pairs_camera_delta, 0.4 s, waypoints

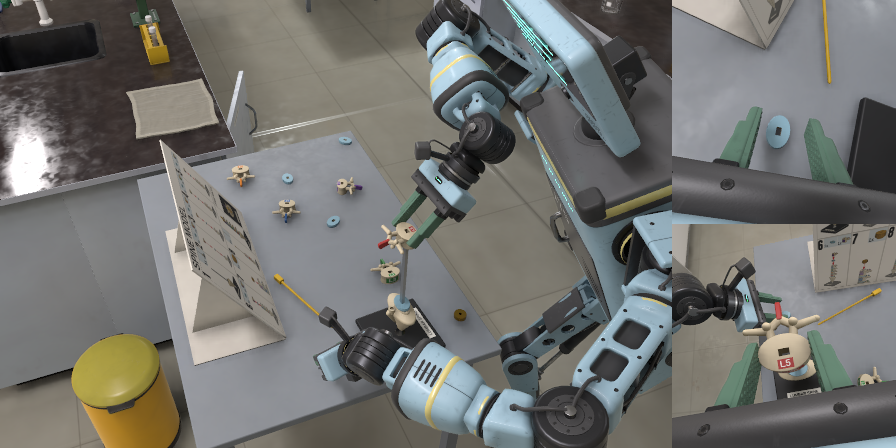R 125 12 1112, -60 74 31, -41 -62 67, 45. L -10 247 1213, -35 17 92, 84 -38 38, 43. Base. Camera 1057, -2 -74 -67

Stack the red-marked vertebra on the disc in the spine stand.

R: position x=+2 y=+78 z=+71 grip=-9 | L: position x=+0 y=+0 z=+0 | base forward=+0 left=+0 turn_left=+0.0
